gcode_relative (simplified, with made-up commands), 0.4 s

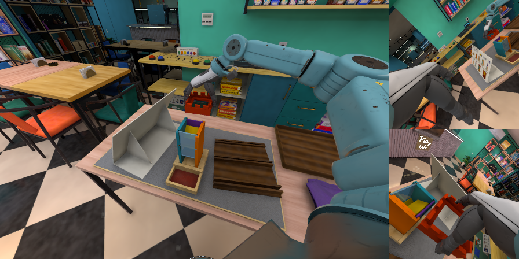R 568 -279 1039, 0 0 -100, 67 74 0, 96, tips 15 -12 122, 22 106 123, 5 100 126. L 540 412 1304, 4 -10 -99, -70 71 -10, 96, tips 15 12 123, 21 -106 124, 4 -106 125. Base. Head -28 42. Camera 163 -39 1316, 66 -35 -67, -47 -88 0

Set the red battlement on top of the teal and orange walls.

T1 G91 G1 X-53.6 Y59.8 Z-2.0 A-0.2 B0.0 C-2.1 S84.7
